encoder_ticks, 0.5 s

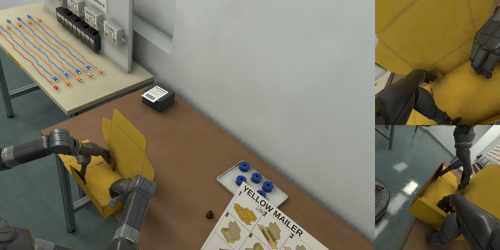R joints 45 27 -51 80 79 -68 -55, 474 -76 16, 1 3 -100, 6 100 4, 67, tips 15 6 124, 21 87 125, 4 89 125, -12 87 122, -27 90 109. L joints 21 15 -31 106 5 -79 35, 486 101 41, 6 -7 -100, -100 2 -6, 96, tips 14 10 123, 21 -105 125, 4 -106 126, -13 -107 121, -28 -104 102. Torso joints 314. Base. Camera -30 -772 1171, 57 49 -66, 72 -68 12
2556,2356,1464,2957,2942,1274,1424,67,15,6,124,21,87,125,4,89,125,-12,87,122,-27,90,109,2291,2216,1696,3255,2106,1150,2444,96,14,10,123,21,-105,125,4,-106,126,-13,-107,121,-28,-104,102,314,0,0,2048

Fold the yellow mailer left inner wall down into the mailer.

2568,2339,1449,2918,2943,1255,1392,72,15,6,124,20,87,125,2,100,127,-12,88,122,-27,90,109,2271,2202,1687,3283,2059,1120,2478,96,18,13,122,22,-107,124,4,-106,126,-12,-107,121,-28,-104,102,313,0,0,2048
